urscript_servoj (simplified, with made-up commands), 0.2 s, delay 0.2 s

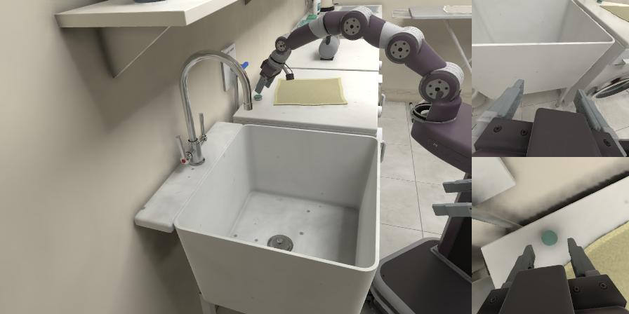R joints 61 50 7 58 0 35 0, 372 -754 912, 24 -44 -87, -87 -49 1, 62. L joints 16 1 55 129 -77 -61 -7, 303 60 865, 38 -78 -50, -90 -43 -2, 94. Torso joints 609. Camera 986 418 1435, -30 -78 -55, -91 41 -8
right: servoj([1.0645, 0.8731, 0.1308, 1.0083, -0.0078, 0.6044, -0.0044])
right: rq_move(87)
left: servoj([0.2810, 0.0238, 0.9646, 2.2493, -1.3439, -1.0694, -0.1264])
left: rq_move(0)
set_torso([0.609])

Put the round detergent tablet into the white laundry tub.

right: servoj([1.0598, 1.0287, 0.0993, 0.8719, -0.0124, 0.6134, 0.0030])
left: servoj([0.2832, 0.0245, 0.9648, 2.2489, -1.3460, -1.0698, -0.1269])
